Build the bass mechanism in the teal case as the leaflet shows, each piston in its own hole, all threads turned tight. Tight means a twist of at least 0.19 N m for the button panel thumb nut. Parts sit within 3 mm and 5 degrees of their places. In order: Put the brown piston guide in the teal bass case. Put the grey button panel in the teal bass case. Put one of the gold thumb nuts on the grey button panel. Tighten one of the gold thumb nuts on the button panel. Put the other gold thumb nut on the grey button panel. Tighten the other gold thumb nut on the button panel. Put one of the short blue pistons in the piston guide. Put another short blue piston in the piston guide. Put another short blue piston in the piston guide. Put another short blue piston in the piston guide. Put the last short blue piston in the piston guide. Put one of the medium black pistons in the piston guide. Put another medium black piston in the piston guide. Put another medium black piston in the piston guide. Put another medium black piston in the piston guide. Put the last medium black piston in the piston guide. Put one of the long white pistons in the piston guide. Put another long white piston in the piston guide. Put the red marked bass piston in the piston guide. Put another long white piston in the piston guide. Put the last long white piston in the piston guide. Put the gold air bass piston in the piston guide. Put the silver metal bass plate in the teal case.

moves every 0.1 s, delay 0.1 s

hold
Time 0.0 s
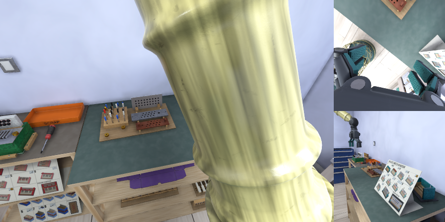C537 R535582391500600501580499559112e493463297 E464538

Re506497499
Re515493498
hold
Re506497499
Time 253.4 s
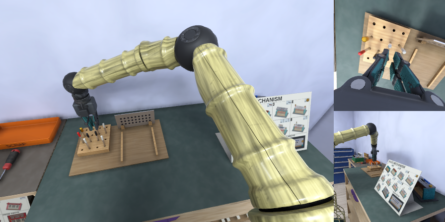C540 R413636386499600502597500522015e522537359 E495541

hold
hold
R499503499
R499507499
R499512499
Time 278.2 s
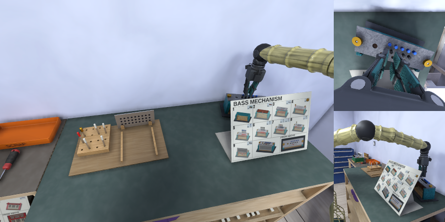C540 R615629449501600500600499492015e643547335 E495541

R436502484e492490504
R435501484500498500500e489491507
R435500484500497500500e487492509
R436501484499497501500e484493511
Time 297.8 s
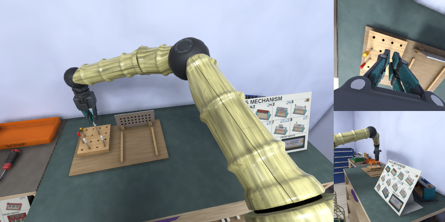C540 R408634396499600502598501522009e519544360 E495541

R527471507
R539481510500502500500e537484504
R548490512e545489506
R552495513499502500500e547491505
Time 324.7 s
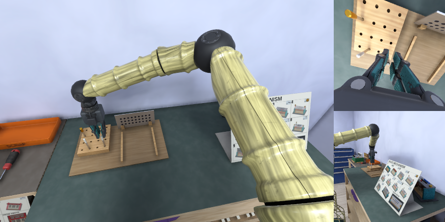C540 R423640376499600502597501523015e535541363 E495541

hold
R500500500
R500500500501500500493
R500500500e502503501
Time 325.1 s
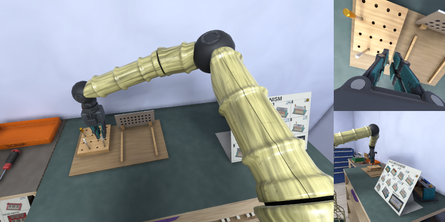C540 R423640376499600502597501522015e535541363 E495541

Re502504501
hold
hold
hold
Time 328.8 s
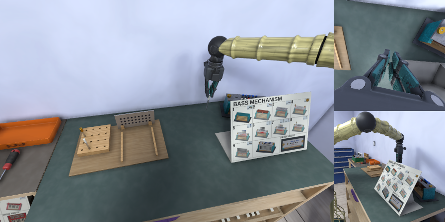C540 R559613425501600503600499500009e637536336 E495541

R549496517501502499500e515505488
R549496516501503499500e514505489
R549496516501503499500e512505491
R549496517500502499500e510506493
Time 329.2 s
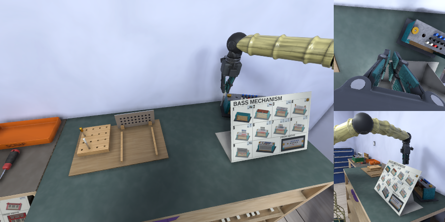C540 R581611433501600504600499496009e644539331 E495541

R549496517500502499500e508506494
R549497517501503499500e507505495
R549497516501503499500e505505497
R549496516e503505499
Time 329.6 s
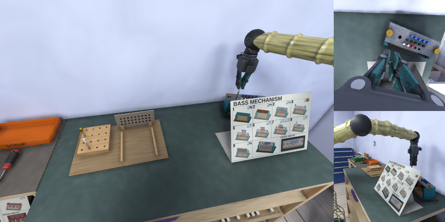C540 R603610441502600504600498492009e648542329 E495541

R549496516500502499500e501505500
R544496515501503499500e500504502
R538496514e499504503
R527497510501501499500
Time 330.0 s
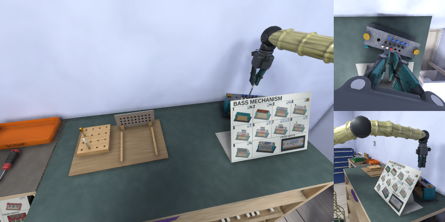C540 R624608448502600504599498489009e649544328 E495541

R516498506
R506499502
hold
hold
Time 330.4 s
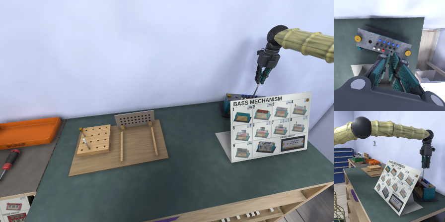C540 R631608450503600504599498488009e648545330 E495541

hold
R499499500
hold
R498498500
hold
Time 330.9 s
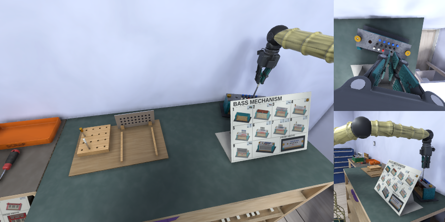C540 R631608450503600505599497488009e648545330 E495541

hold
hold
R499504499
R498509499500501499500
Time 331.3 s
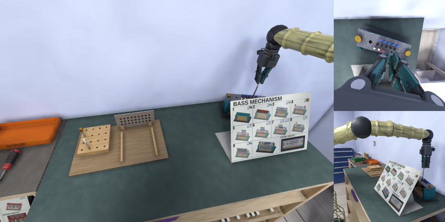C540 R630609450503600505599497488009e648545330 E495541

R498515500
R499520500500500499500
R500524499
R500525499e502512502
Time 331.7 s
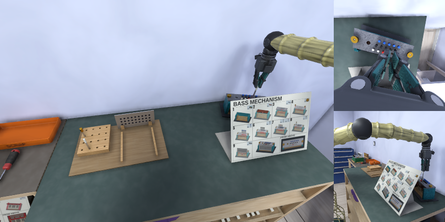C540 R630616450505600504599496488009e648546330 E495541

R499525500e502514502
R499525500
R499524499
R499521499
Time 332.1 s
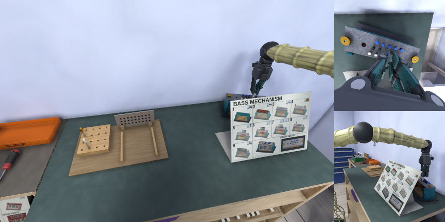C540 R630628451505600504599496488009e648552332 E495541

R499517499
R499511500
R499505500
R499500499500500500506
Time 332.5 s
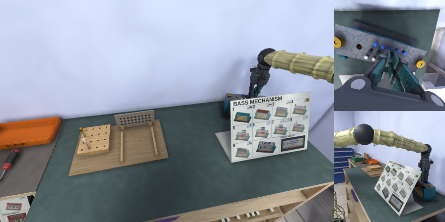C540 R630634451505600504599496488009e648554332 E495541

hold
hold
hold
hold
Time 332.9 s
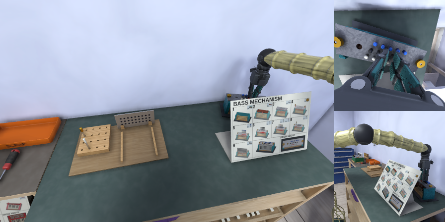C540 R630634451504600504599496488015e648554332 E495541

R499499500
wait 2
R495494498
R489489496
R476487492500499500500e502494496
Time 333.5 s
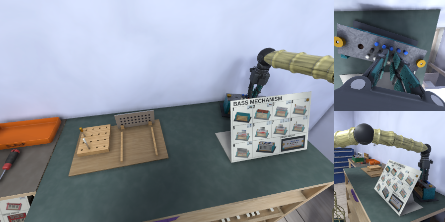C540 R628632450504600504599496488015e648552332 E495541

R463489488500498500500e502495497
R450494484500498500500e500492498
R442498481499498500500e496490501
R438501479499497500500e494493504
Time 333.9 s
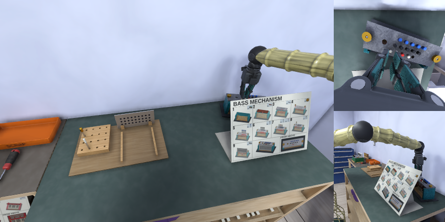C540 R608629443504600505599496491015e648549331 E495541

R438501479499497500500e492494506
R438501479499497501500e489492508
R438501480499497501500e486491510
R438501480499498501500e484493512
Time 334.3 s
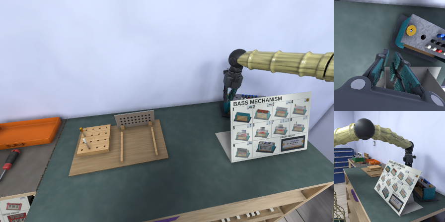C540 R581630434504600504600496495015e643545334 E495541

R437501480499498501500e482494514
R438502480500497501500e480493515
R438502479500497501500e477492516
R438501479499497501500e475494517
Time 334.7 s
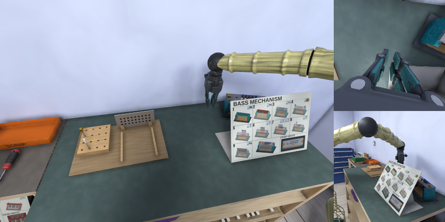C540 R557631425503600504600497499015e637543339 E495541

R438501480499497501500e472494518
R438501480e469494519
R438501480500497501500e467495519
R438501480500497501500e464495519
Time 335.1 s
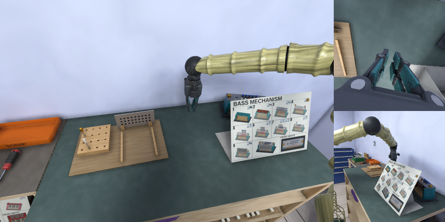C540 R527632415502600504600497503015e620539349 E495541

R438501480500497501500e462497519
R438501479499497501500e460497518
R438501479499497501500e458497517
R439501480500498501500e457498516
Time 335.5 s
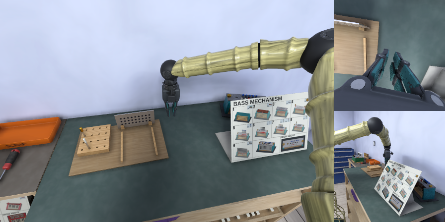C540 R500632405502600503600498508015e602537357 E495541

R439502480500498501500e455499515
R439501480500497501500e453499513
R438501479500497501500e451501512
R439501479500497501500e451501510
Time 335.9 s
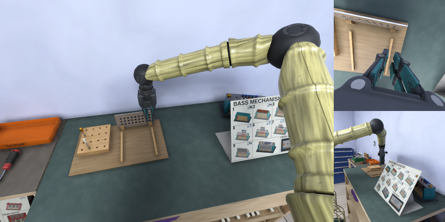C540 R473633396501600503599498512015e581537362 E495541

R438501479500497501500e449502508
R439502480500497501500e448504506
R438502480500497501500e447505504
R438500480500497501500e447504501
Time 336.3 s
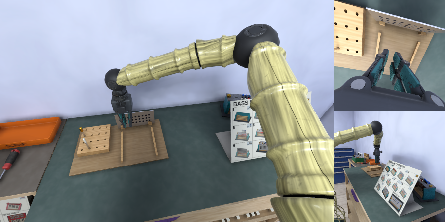C540 R446634387500600503599499516015e557538365 E495541

R439501479500498501500e447506499
R440501479500498501500e447508497
R441501480500497501500e448507494
R446501482501497501500e453508493
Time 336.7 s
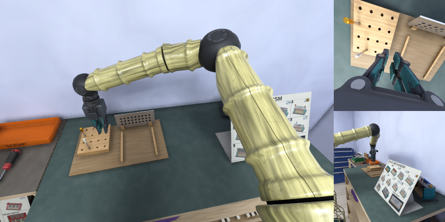C540 R420634377500600502598500520015e533541363 E495541

R454501484501498501500e460509493
R469501490500499501500
R482501494
R492499498
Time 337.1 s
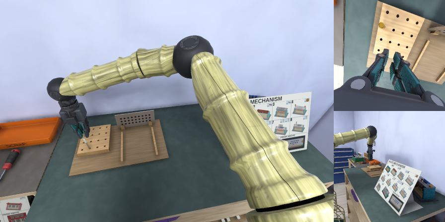C540 R405635372500600502598500522015e520544360 E495541

hold
hold
hold
hold
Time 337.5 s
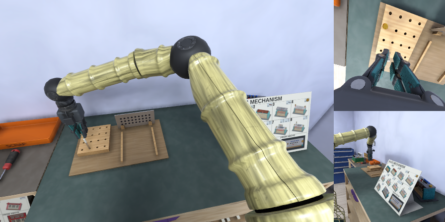C540 R404635372499600502598500522015e519544360 E495541

R501500500
R501501500
R501501500
hold
hold
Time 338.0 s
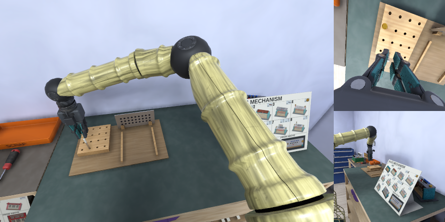C540 R404635372499600502598500522015e519544360 E495541

R500502500
R500506500
R500509500500499501500
R499510500
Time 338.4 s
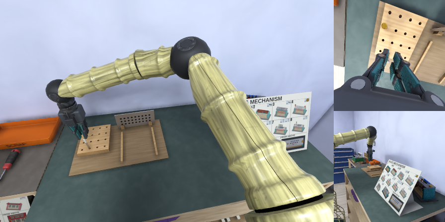C540 R404637372499600502598501522015e519544360 E495541

R500509500
R500506500
hold
R500501500
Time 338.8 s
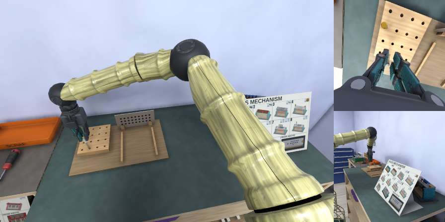C540 R404640372498600502597501523015e519546361 E495541

R500500500500500500493e500503501
Re500503501
hold
hold
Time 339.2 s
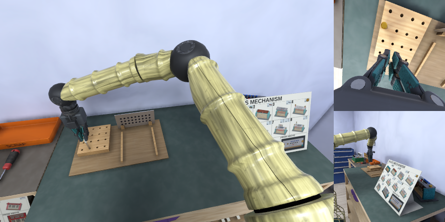C540 R404640372498600502597501523009e519547361 E495541

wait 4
R500494499
R500486500
R502474501e505487498
R505465502e509483498
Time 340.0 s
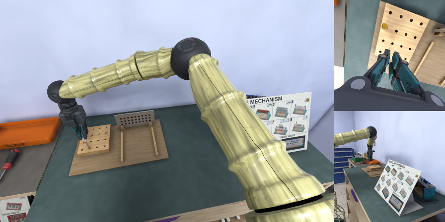C540 R404636372498600502597501523009e519545360 E495541

R515465505500501500500e518481500
R526471508e527482502
R538482512500502500500e537486504
R547491515e544489505
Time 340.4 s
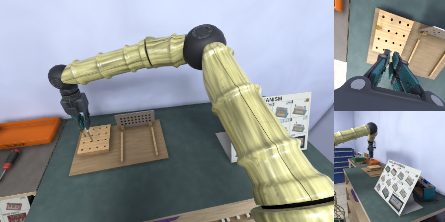C540 R413622375498600503598502522009e528537361 E495541

R551495517500502499500e547493505
R552497516500503499500e547495504
R550498516e547496502
R550497516499502500500e547496500
